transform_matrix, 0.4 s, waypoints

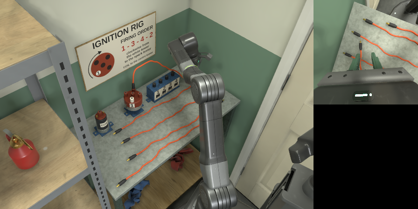R 422 -469 122, -26 -13 -96, -23 97 -7, 33. Camera 3 534 1099, 37 -56 -74, -83 -56 1
matrix: -0.939 -0.227 -0.259 0.422 -0.198 0.971 -0.132 -0.469 0.282 -0.072 -0.957 0.122; gripper: 0.033

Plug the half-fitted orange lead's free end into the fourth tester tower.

matrix: -0.855 -0.343 -0.390 0.412 -0.308 0.939 -0.152 -0.504 0.418 -0.010 -0.908 0.083
